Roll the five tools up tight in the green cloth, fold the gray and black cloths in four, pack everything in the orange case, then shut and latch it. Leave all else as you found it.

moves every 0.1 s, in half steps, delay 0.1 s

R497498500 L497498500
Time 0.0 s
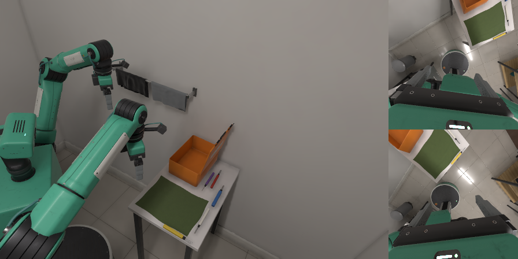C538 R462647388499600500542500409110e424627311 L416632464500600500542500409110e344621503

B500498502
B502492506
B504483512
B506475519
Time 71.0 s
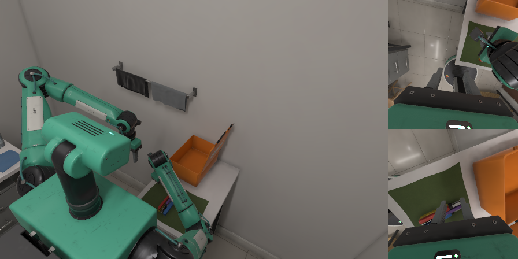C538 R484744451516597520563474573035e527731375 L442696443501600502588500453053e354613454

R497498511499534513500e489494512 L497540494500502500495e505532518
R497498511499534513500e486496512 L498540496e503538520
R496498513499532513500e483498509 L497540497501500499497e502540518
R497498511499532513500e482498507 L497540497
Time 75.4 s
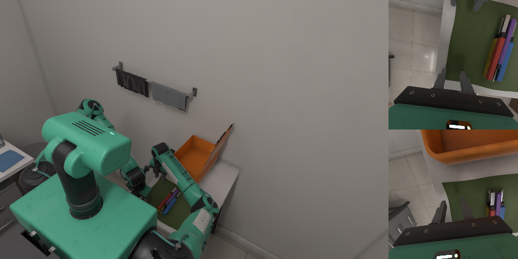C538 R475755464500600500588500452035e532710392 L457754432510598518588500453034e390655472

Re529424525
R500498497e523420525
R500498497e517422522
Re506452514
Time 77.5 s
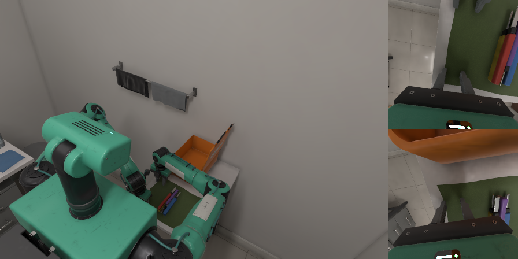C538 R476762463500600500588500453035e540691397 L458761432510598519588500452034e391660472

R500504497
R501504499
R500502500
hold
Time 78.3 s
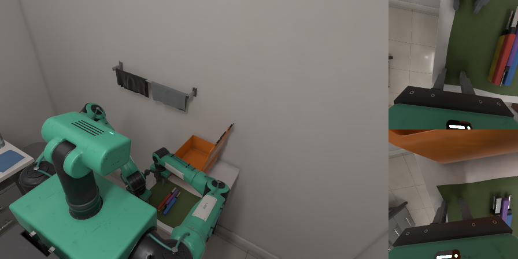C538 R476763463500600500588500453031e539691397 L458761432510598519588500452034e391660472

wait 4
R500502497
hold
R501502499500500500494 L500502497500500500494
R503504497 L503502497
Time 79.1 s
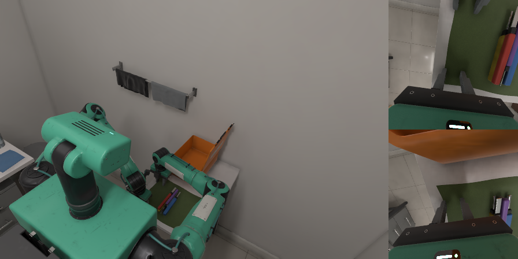C538 R476763463500600500588500453033e539691397 L458761432510598519588500452034e391660472

R504504496500500500496 L504502496500500500492
R506502494 L504502496
R506502494500500500495 L504502496500500500496
R507504496 L506502494
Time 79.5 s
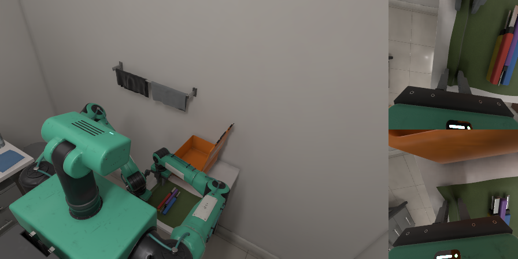C538 R476763463500600500588500453019e540691397 L458761432510598519588500452019e392660472

R507504496500500500495 L506504494500500500495
R507502496 L504502496
R507502496500502500496 L504502496500500500496
R507504496 L504502496
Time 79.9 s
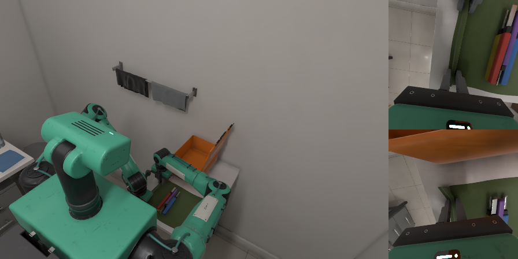C538 R477763462500600500588500453010e541692397 L459761431510598519588500452010e393661472

R506504494501500499496 L506504494500500500496
R508502494 L507502493
R510502493500500500497 L507502493500500500497
hold
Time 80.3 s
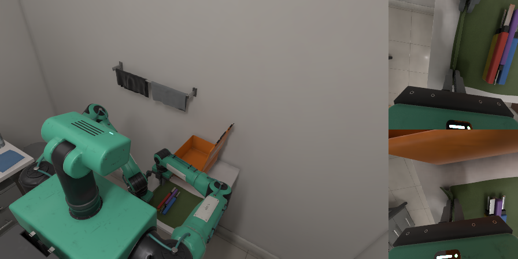C538 R478763462500600500588500453003e542691396 L460761430510598519588500452003e395661472

L501504496
R503504497 L501504496
R503504497500500500497
hold
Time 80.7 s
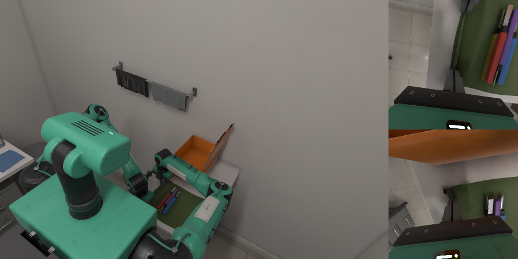C538 R479763461500600500588500453002e543692396 L461761430510598519588500452003e395661472

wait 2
R506494497 L503494494
R507486496499500499500 L506484494497500500500
R507478496 L507478493
R507474496 L507476493499498501500
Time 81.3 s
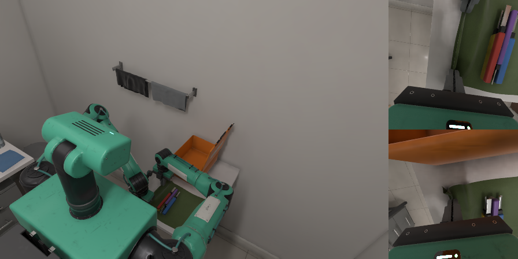C538 R480762461500600500588500453002e543691396 L461760430510598518588500452003e395660472

R508472494501500501500 L508474491502498504500
R510472493504502504500 L511472491503500506500
R510474493503500506500 L511472491503500506500
R511474494503500506500 L511472491503500506500
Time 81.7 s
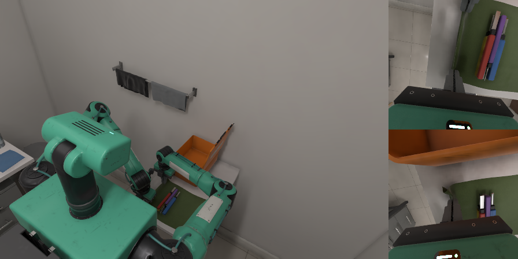C538 R481756460498600501588502452002e547689394 L463754429508598519588502453003e398656472

R510478493504500507500 L511478491504500507500
R513482493504500507500 L511482491503500508500
R514486491504500507500 L513484493503500508500
R514486491503500506500 L513486493504500507500
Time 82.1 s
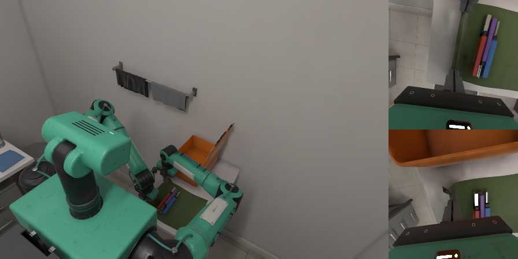C538 R483752459494600503588507453002e552688391 L466749428503598521588508453003e404653471

R511484491503500506500 L513486490504500507500
R511484491504500507500 L513486490503500506500
R514488491504500507500 L514488491504500507500
R514490491504500507500 L514490491504500507500
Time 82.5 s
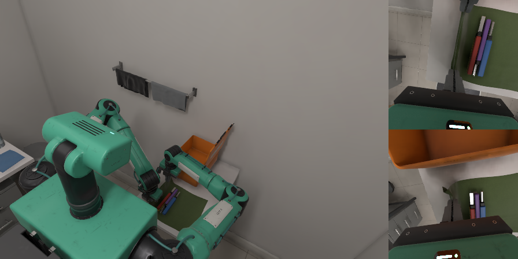C538 R486749457489599506587513453002e557688388 L469747426498597524587513453003e411651470

R514490491506500508500 L515490490504500507500
R515492490504500510500e525500480 L514490488503500508500
R515492490503500508500 L515490490504500510500e537490488
R515490490504500507500 L517490491506500508500e539490485
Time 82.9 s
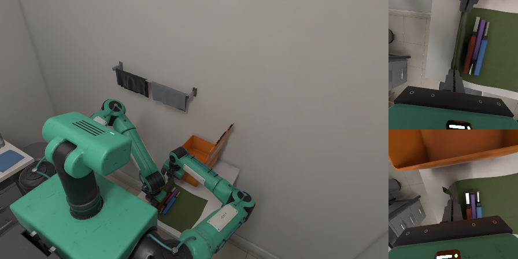C538 R490747456482598509586520454002e563688383 L472745424492596527586520454003e419649467

R515492490506500508500 L517492488506500508500e539494485
R517496488504500510500 L517496488504500510500
R517496488504500510500 L518496490504502510500
R518496490507500510500 L518496487506500508500
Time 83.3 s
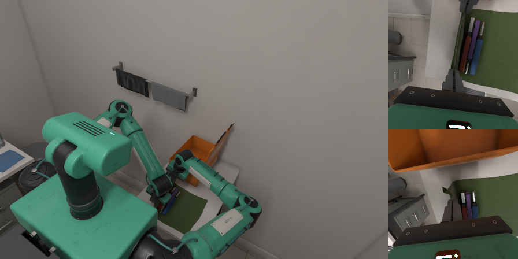C538 R493746454476596513585527454002e568689378 L476743422485594530585528455003e428648464

R520498488506500511500 L519498485507500510500
R521500487506500511500 L521500487507500513500
R521500487507500513500 L521502487507500513500
R520502488507500513500 L521504487506500511500
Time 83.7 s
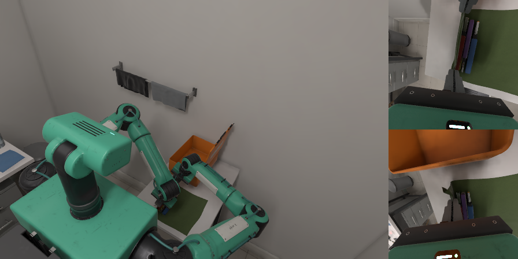C538 R498746451468593517582536456002e573691370 L481743420478591535582537456003e437648459

R515506490507500513500 L517506488506500511500
R513510490507500513500 L515510490507500513500
R513512490506500514500 L515514490509502514500
R514512491507500515500 L514514491509502514500
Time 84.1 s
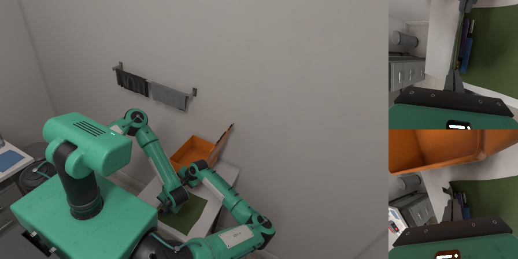C538 R502747449459589522578546458002e578695361 L485745417469587539578547458002e447651453

R510514493507500515500 L511514491507500513500
R508516494509500514500 L508516494507500513500
R507516496509500514500 L506516494507500513500
R506516494507500513500 L506516494507500513500
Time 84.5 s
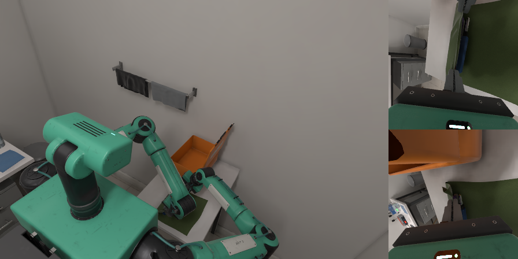C538 R505750448450582527572557461002e580700353 L488748416460580544572557461002e455655447

R501514496507500513500 L504516496507500513500
R501514499507500513500 L501516499507500513500
R500514497506500511500 L499516499506500511500
R500512497506500511500 L499514499507500510500
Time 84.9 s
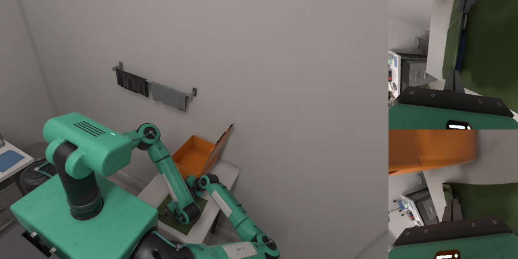C538 R506754447442575531566566465002e580705348 L490752415452573548566566464002e461660441

R499508499 L500508497
R499502499
L497498500
hold
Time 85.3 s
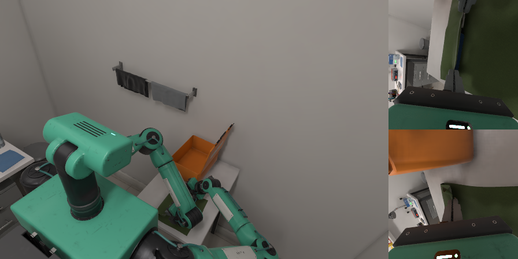C538 R507756447438571533563570466002e579707345 L490755414449569551563571467002e464662438

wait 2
R497498500 L497498500
R494498500
hold
L496500499
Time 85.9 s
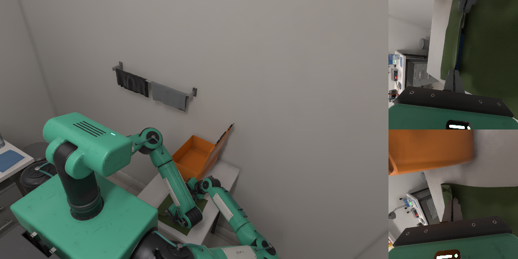C538 R506756447438571533563570466002e579707345 L490755415449570551563570466002e463662439

hold
L497498500
hold
R499500499 L499498499500500503500
